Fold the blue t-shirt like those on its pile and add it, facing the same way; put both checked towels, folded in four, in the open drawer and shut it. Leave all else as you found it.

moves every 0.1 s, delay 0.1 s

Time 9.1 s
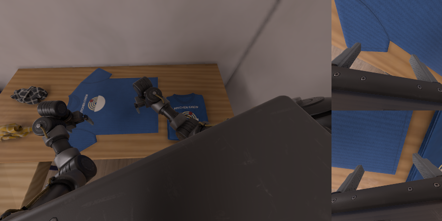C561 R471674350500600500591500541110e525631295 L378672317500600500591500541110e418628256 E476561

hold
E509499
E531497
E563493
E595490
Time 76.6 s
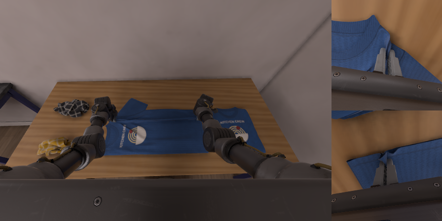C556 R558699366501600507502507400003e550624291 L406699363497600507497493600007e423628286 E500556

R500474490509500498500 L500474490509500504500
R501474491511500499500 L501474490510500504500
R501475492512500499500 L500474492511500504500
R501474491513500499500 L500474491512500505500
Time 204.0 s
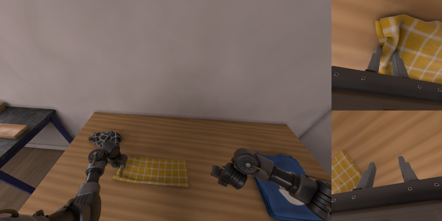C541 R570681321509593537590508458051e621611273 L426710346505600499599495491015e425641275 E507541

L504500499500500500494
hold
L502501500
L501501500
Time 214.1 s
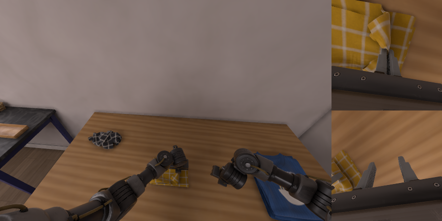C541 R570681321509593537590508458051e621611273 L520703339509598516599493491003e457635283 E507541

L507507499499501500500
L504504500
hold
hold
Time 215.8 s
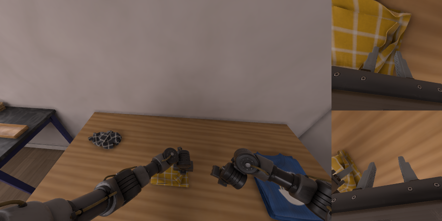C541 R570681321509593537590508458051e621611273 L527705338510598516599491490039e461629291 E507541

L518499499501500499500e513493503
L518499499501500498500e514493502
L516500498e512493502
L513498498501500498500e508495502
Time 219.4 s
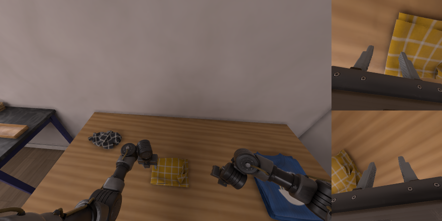C541 R570681321509593537590508458051e621611273 L476704342508600499599492491057e442639280 E507541

L503512499500500499500
L501511499
L500508500
L500506500
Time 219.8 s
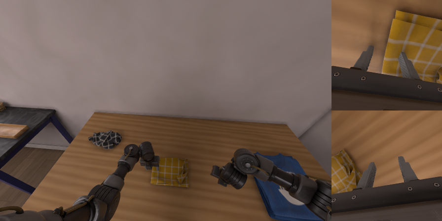C541 R570681321509593537590508458051e621611273 L477709342509600499599491491057e440639281 E507541

hold
L500501500
hold
hold
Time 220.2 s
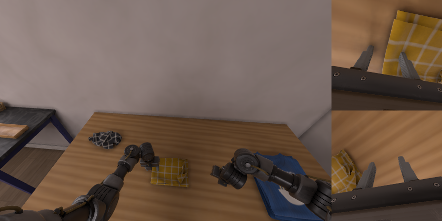C541 R570681322509593537590508458051e621611274 L477710342508600499599492491057e439639282 E507541

L506501500500500500486
L511501499500500500472
L513500499
L511500499500500499474
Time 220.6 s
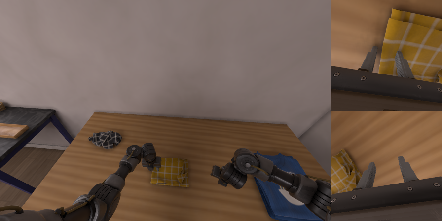C541 R570681321509593537590508458051e621611273 L481710342508600499599492491023e441638282 E507541

L509500499
L506500499500500500492
L504500499500500500492
L502500500500500500495
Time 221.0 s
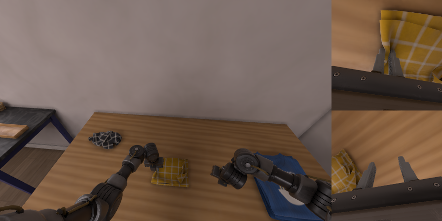C541 R570681321509593537590508458051e621611273 L484710342509600499599491491009e443638282 E507541

L501500500500500500495
L501500500500500500495
hold
hold
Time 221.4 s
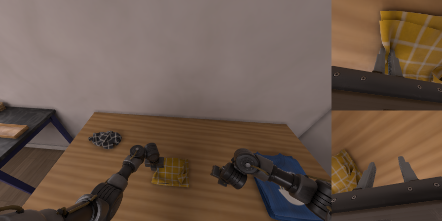C541 R570681321509593537590508458051e621611273 L484710342508600499599492491008e443638282 E507541

hold
hold
Le497498505
Le493495512
Le490492517
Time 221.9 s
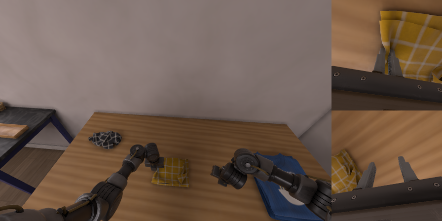C541 R570681321509593537590508458051e621611274 L484710342508600499599492491008e441637284 E507541

Le489490519
Le489489520
Le490488519
Le491487519
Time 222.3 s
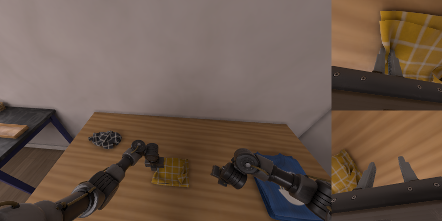C541 R570681321509593537590508458051e621611273 L484710342508600499599492491008e437633293 E507541

Le491487519
Le492487519
Le493486518
Le494485517
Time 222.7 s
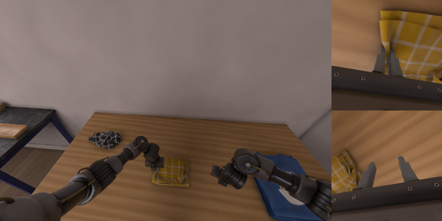C541 R570680321509593537590508458051e621611273 L484710342508600499599492491008e433627301 E507541

Le495485517
Le496485517
Le497484516
Le498484516
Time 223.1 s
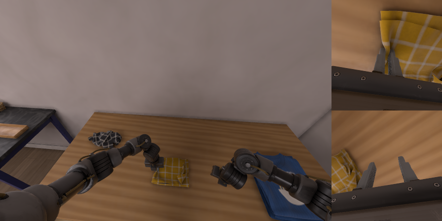C541 R570681321509593537590508458051e621611273 L484710342508600499599492491008e431620308 E507541

Le499484516
Le500483515
Le502483514
L501496500e502483513
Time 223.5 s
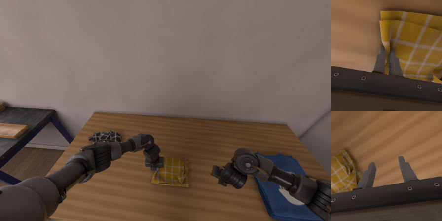C541 R570681321509593537590508458051e621611273 L484710342508600499599492491008e431613314 E507541

L502486500500500502500e501486511
L502477501500500503500e502488510
L503473501500501504500e504486510
L503473502500501504500e506484511
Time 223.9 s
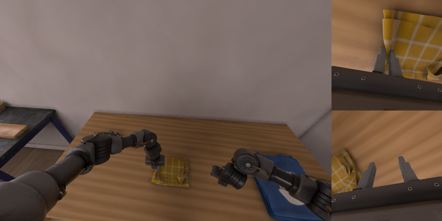C541 R570681321509593537590508458051e621611273 L485700342504600500599496490008e431607319 E507541

L502476502500500504500e507486510
L501477503500502504500
L500477504501507505500
L500477505502512505500e510479512
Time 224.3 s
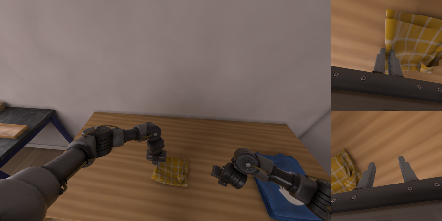C541 R570680321509593537590508458051e621611273 L486689344497600501599503483008e434600323 E507541

L500477506502514505500e511474514
L499478506502514506500e511474512
L499479507502513506500e512473511
L500479508501513505500e513471511
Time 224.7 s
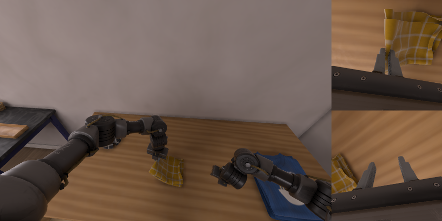C541 R570681321509593537590508458051e621611273 L485681346491599505593511466008e438589329 E507541

L500480508501514505500e512473509
L499481507502514505500e512474508
L500482507502513505500e514473507
L499482507502513505500e512473506
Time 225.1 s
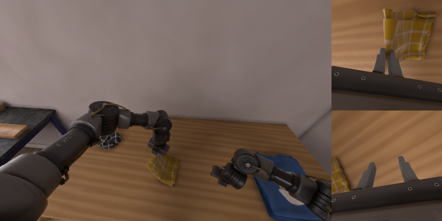C541 R570680321509593537590508458051e621611273 L485672350484598511582519446008e444577332 E507541

L498483507503514504500e507474505
L496484507504515503500e503473505
L492484507504515503500e498475504
L489484508503515503500e492481503
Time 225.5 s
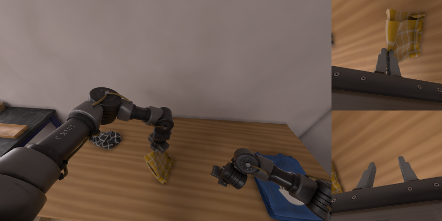C541 R570681321509593537590508458051e621611273 L483665353483596520566527430004e445566334 E507541

L487484508503515502500e487484503
L485485508504515502500e483484503
L483485508504515503490e483485502
L482487508504515503500e481484502
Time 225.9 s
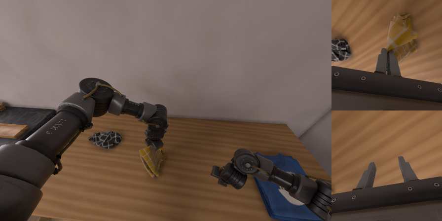C541 R570681321509593537590508458051e621611273 L476658357485594529547533418003e438559335 E507541

L481488507504515503500e477487502
L480489506504515503500e472494501
L479491505504515503500e472494500
L478492504504514502500
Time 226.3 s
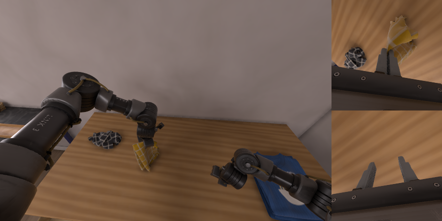C541 R570681321509593537590508458051e621611273 L468654359488592537529539413003e427555335 E507541

L478493503503512501500
L476494503503511501500
L473494503504510500500
L470495502504510500500
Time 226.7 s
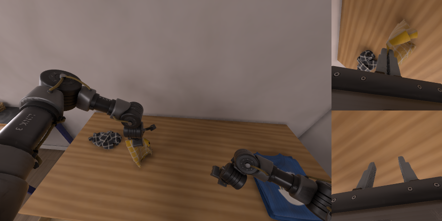C541 R570681321509593537590508458051e621611273 L456651361495589545511545411003e412552333 E507541

L467496501503510500500
L466496500503510500500e448504481
L464497500504511500500e444507473
L469498500503509500500e453506475
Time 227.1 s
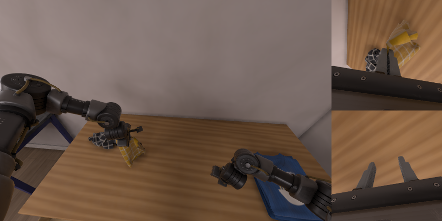C541 R570681321509593537590508458051e621611273 L443650361501587549499549413003e390553325 E507541

L483498500
L496499500501501500500
hold
hold
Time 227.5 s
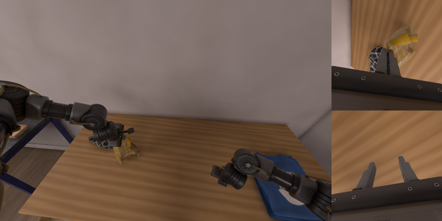C541 R570681321509593537590508458051e621611273 L438649361503587550495550414003e384554321 E507541

hold
hold
L498501499
hold
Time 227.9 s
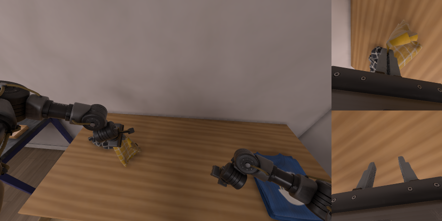C541 R570681321509593537590508458051e621611273 L438650361503587550495550414003e384554321 E507541

hold
hold
hold
hold
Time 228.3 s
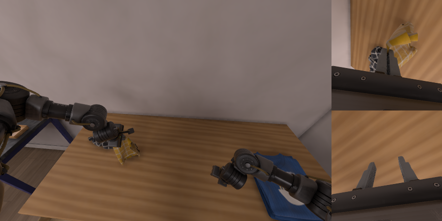C541 R570681321509593537590508458051e621611273 L438650361503587550495550414003e383554321 E507541

hold
hold
hold
hold
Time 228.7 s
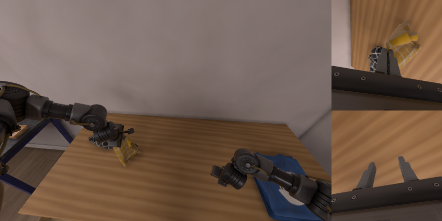C541 R570681321509593537590508458051e621611273 L438650361503587550495550414003e383554321 E507541

hold
hold
hold
hold
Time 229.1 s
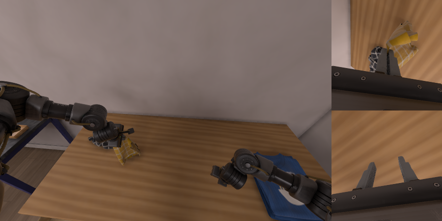C541 R570681321509593537590508458051e621611273 L438650361503587550495550414003e384554321 E507541

hold
hold
hold
hold
